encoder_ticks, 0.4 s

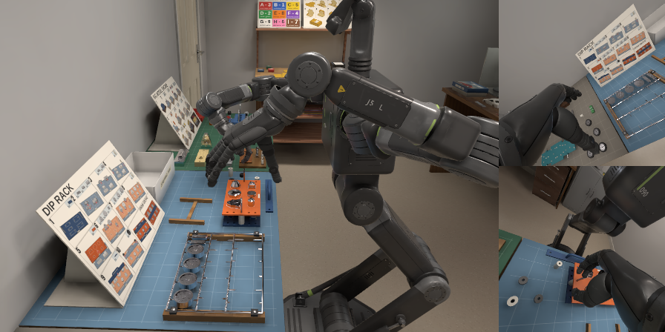R joints 79 42 -83 96 116 -100 -105, 362 -175 126, 0 1 -100, -94 33 0, 30, tips 15 24 124, 24 70 125, 7 69 125, -10 41 66, -21 39 60. L joints 64 113 -35 116 106 -74 12, 305 474 370, 0 0 -100, -100 0 0, 96, tips 15 12 123, 21 -106 124, 4 -106 125, -13 -107 122, -28 -104 102. Torso joints 301. Base. Camera 274 1121 687, 3 -91 -42, -100 -4 0
2951,2530,1103,3145,3373,915,858,30,15,24,124,24,70,125,7,69,125,-10,41,66,-21,39,60,2778,3337,1653,3366,3256,1202,2184,96,15,12,123,21,-106,124,4,-106,125,-13,-107,122,-28,-104,102,301,0,0,2048

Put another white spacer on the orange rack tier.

2952,2549,1034,3026,3292,834,561,30,16,24,124,23,69,125,7,68,125,-10,40,65,-21,39,60,2778,3337,1653,3366,3255,1202,2184,96,15,12,123,21,-106,124,4,-106,125,-13,-107,122,-28,-104,102,301,0,0,2048
